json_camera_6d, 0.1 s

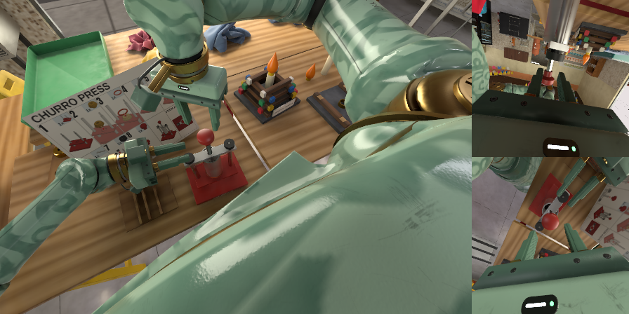R -74 -78 369, 0 46 89, -96 -25 12, 54. L -136 -12 439, 90 -26 34, -39 -81 43, 29. Base. Head -39 62. Camera 613, 0 -47 -88
{"right": {"position": [-0.074, -0.078, 0.369], "rotation": [-0.275, 0.853, -0.444, -0.961, -0.246, 0.123], "gripper": 0.054}, "left": {"position": [-0.136, -0.012, 0.439], "rotation": [-0.163, 0.520, 0.838, -0.393, -0.814, 0.428], "gripper": 0.029}, "base": [0.000, 0.000, 0.000], "head": [-0.683, 1.084]}

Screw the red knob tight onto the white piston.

{"right": {"position": [-0.074, -0.093, 0.339], "rotation": [-0.275, 0.853, -0.444, -0.961, -0.244, 0.126], "gripper": 0.054}, "left": {"position": [-0.168, -0.002, 0.427], "rotation": [-0.160, 0.519, 0.839, -0.388, -0.815, 0.430], "gripper": 0.029}, "base": [0.000, 0.000, 0.000], "head": [-0.682, 1.084]}
